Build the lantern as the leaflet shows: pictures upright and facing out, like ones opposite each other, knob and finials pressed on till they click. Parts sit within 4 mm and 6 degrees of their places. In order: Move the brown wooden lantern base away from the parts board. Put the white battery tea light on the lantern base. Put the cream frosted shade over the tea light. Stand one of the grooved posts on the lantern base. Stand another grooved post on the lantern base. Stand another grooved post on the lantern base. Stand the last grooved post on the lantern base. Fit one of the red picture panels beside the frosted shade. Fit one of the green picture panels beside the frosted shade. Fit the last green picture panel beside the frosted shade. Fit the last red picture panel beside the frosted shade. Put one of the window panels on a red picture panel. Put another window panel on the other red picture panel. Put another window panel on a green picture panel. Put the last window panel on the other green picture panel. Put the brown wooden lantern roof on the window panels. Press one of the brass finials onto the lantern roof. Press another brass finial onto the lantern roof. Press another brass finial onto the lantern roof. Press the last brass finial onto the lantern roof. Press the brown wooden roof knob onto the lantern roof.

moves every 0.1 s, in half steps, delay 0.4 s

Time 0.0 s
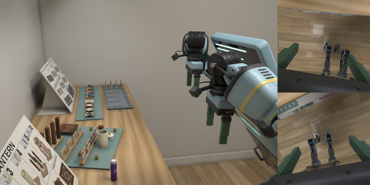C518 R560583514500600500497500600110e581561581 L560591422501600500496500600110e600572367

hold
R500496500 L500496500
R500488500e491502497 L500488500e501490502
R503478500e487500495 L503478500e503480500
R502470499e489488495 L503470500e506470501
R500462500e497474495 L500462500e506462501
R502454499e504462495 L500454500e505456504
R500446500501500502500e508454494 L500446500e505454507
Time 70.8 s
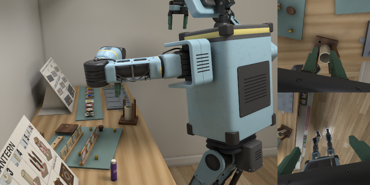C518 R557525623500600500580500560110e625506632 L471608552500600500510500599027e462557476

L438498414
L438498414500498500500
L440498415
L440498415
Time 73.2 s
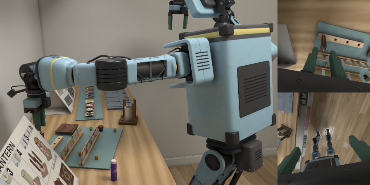C518 R558525623500600500580500560110e625506632 L408609463500600500509500600027e479547435

L498528501
L501528502
L501530502
L500528500
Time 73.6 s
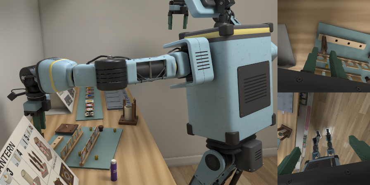C518 R558525623500600500580500560110e625506632 L408612463500600500509500600027e479547435

L500518500
L500508500
L500502500
hold
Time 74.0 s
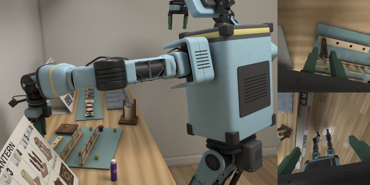C518 R558525623500600500580500560110e625506632 L408619463500600500509500600027e478548436

L500500500500500500473
hold
hold
hold
hold
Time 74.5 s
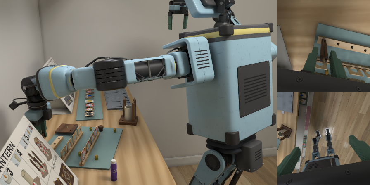C518 R558525623500600500580500560110e625506632 L408620463500600500509500600027e478548437

hold
L500486500
L500470500
L500452500
L504440502
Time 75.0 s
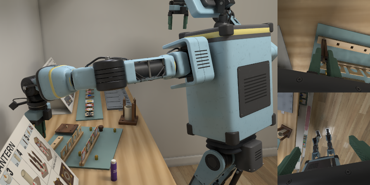C518 R558525623500600500580500560110e625506632 L408620463500600500509500600013e478548436

L519436521500506500500
L534442542500516500500e514496485
L551462562500526500500e514500485
L561482577500532500500e511504488
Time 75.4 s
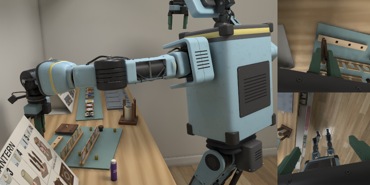C518 R558525623500600500580500560110e625506632 L408613463500600500509500600013e479547436

L562494579500536500500
L563502576499538498500
L559508571500538497500
L555504572502536499500
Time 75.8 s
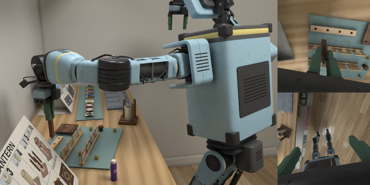C518 R558525623500600500580500560110e625506633 L416602474499600500523500597013e482546433

L554504567500536500500
L552504564500538500500
L552504564502538499500
L552504564500536500500
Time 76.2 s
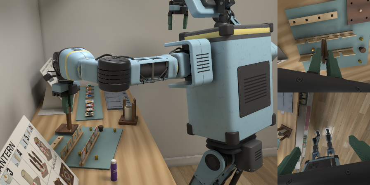C518 R557525623500600500580500560110e625506632 L429602490500600500549500587013e482546432

L551504562500536500500
L550504561500538500500
L551504562499538498500
L552502564499536498500
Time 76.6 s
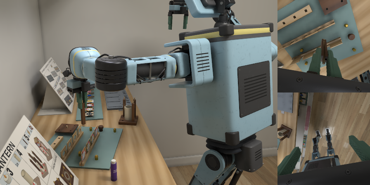C518 R558525623500600500580500560110e625506632 L443604506499600500574501567013e478547437

L551502567500536500500
L551504567500536500500
L555506569500538500500
L556506570500538500500
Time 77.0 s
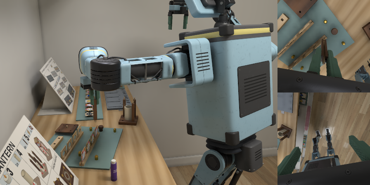C518 R558525623500600500580500560110e625506632 L452604518500600500588500547013e474549442

L560508575500536500500e471512574
L562512579500536500500
L561524577500532500500
L555538569502526499500
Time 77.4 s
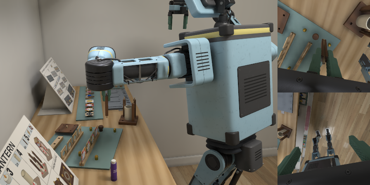C518 R558525623500600500580500560110e625506632 L466605535500600500599500517013e466553458

L536548541502516499500
L514546517
L502530503
L500510500500500500500
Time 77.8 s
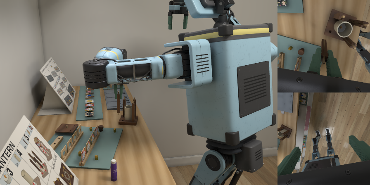C518 R558525623500600500580500560110e625506632 L479611551500600500600500493013e461557476

hold
hold
L498504501
L498508501499502498500
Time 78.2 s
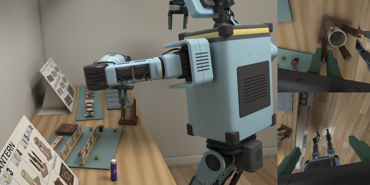C518 R557525623500600500580500560110e625506632 L481617553500600500599500490013e461560478

L500510500
L501508502
L501508502
L500508500
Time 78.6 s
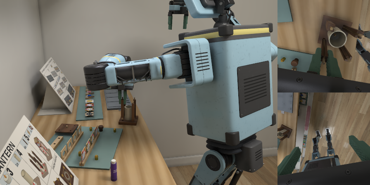C518 R558525623500600500580500560110e625506632 L481618553501600500599499489013e461561479

L499510498
L500514500
L500512500
L500510500
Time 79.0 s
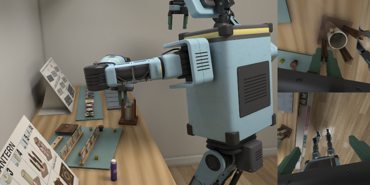C518 R558525623500600500580500560110e625506632 L481620554501600499599499489013e461561479

hold
hold
hold
L500502500500500500510
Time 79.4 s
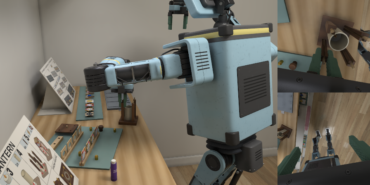C518 R557525623500600500580500560110e625506632 L481622553501600499599499489013e462562479

hold
hold
hold
hold
hold
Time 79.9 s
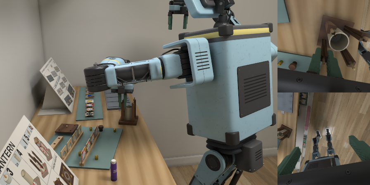C518 R558525623500600500580500560110e625506632 L481623553501600500599499489021e462562479

L500480500
L500460500
L500444500
L498442494500500500491
L483456473
L466480448
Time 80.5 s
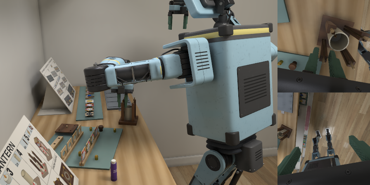C518 R557525623500600500580500560110e625506632 L481621553501600499599499489023e462562479

L454506430500498500500
L449526421
L447534417
L447536420
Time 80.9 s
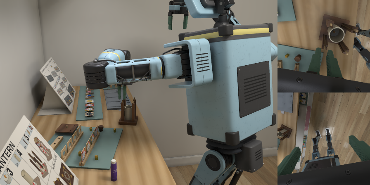C518 R558525623500600500580500560110e625506632 L478609550500600500599500489014e462557472

L447536420500498500500
L448536419
L449536421
L452538428
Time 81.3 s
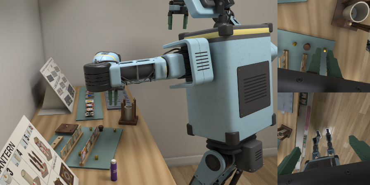C518 R557525623500600500580500560110e625506632 L469614534500600500599500490014e466555457

L466536448
L481532469
L491520487
hold
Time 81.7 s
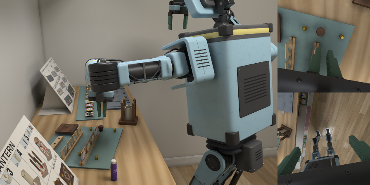C518 R558525623500600500580500560110e625506632 L457622517501600500600499490014e473551443

hold
hold
L500504500
L503510500
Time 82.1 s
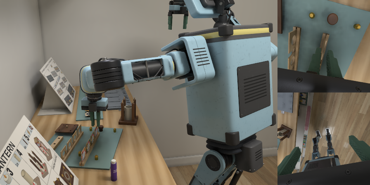C518 R557525623500600500580500560110e625506632 L452628509500600500600500490014e476549439

L503514500
L501514502
L500510500
L500506500
hold
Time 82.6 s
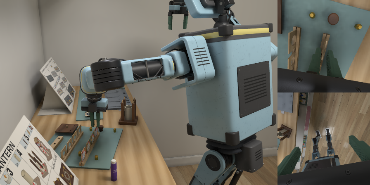C518 R558525623500600500580500560110e625506632 L452629509500600500600500490014e476549440

hold
L500500500501500502486
hold
L500502500500500500500
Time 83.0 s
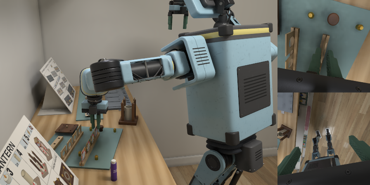C518 R558525623500600500580500560110e625506632 L452632509500600500600500490014e475550440

hold
hold
hold
L500486500
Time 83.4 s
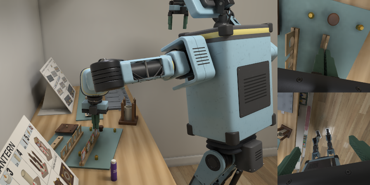C518 R558525623500600500580500560110e625506632 L452632509500600500600500490002e476550440

L500470500
L500450500
L504438502
L519436521
L537442542
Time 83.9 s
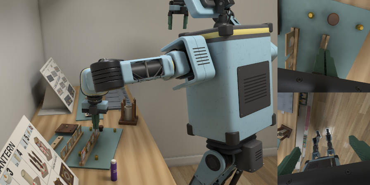C518 R557525623500600500580500560110e625506632 L452631509500600500600500490001e476550440

L552450561
L562460571
L567466578
L568468580e461516576
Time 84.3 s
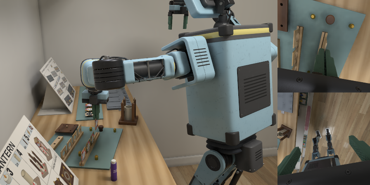C518 R558525623500600500580500560110e625506632 L455617512500600500600500490001e476548440

L567470578500502500500e463510587
L567468578e466508592
L569470578
L567470578
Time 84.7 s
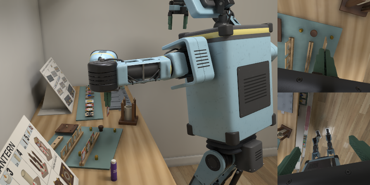C518 R558525623500600500580500560110e625506632 L467609526500600500600500491001e470552448

L567472578
L563476573
L545498551500502500500
L524518527
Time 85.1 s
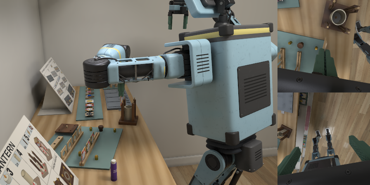C518 R558525623500600500580500560110e625506632 L482602543499600500599501490001e463554468

L509518509
L501506502
hold
hold
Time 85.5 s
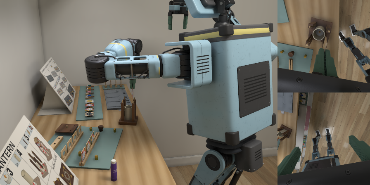C518 R558525623500600500580500560110e625506632 L494598558499600500599501489001e460556490

L500502500
L499506498500500497500
L499514498
L500518500
L501518502
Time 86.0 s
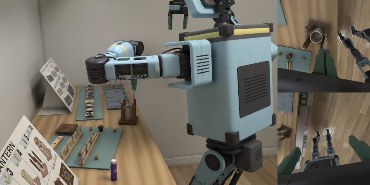C518 R558525623500600500580500560110e625506632 L496600559500600500599500489001e461557491

L500518500
L500516500
L500514500e499498498
hold
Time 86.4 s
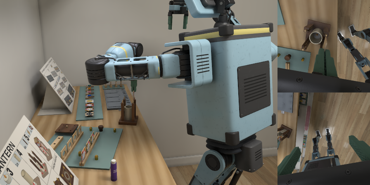C518 R557525623500600500580500560110e625506632 L495603559501600500599499489001e461558490

hold
hold
L500516500
L500534500
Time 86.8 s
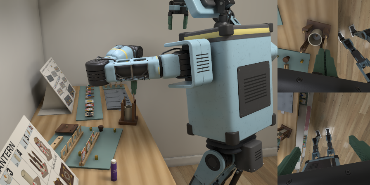C518 R558525623500600500580500560110e625506632 L496606559501600500599499489001e461559490

L500546500
L500550500
L500552500
L500550500
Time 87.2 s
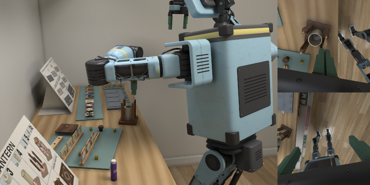C518 R558525623500600500580500560110e625506632 L496608559501600500599499489001e461559490

L500536500
L500520500
L500508500
hold
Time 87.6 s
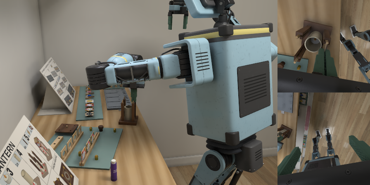C518 R558525623500600500580500560110e625506632 L496618559501600500599499489001e461564489

hold
L500500500500500500510
L500500500500500500509
hold
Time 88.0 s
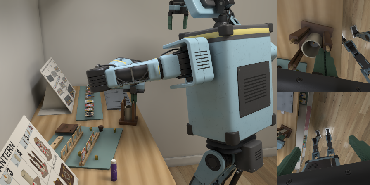C518 R558525623500600500580500560110e625506632 L496624559501600500599499489001e462566489

hold
hold
hold
L500480500
